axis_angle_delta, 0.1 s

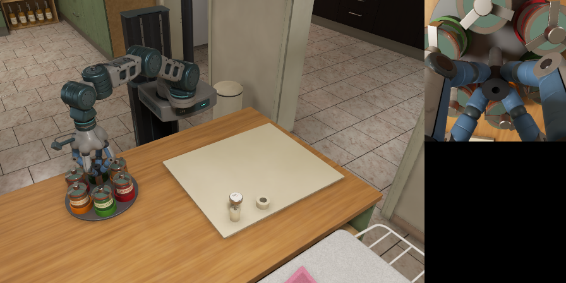R 456 -494 118, 0 0 -100, -81 59 0, 23, tips 0 -21 156, 21 0 156, 0 22 157, -21 0 156. Base. Camera 1381 -676 847, -67 46 -58, 56 83 0

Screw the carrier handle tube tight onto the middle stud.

position: 0.0 0.0 0.0; rotation: 0.00 0.00 -1.00 7.5; gripper: 0.8; thumb: 0.0 1.6 -0.9; index: -2.6 0.1 -1.6; middle: 0.0 -2.8 -1.7; ring: 2.6 0.1 -1.5
base: 0.0 0.0 0.0
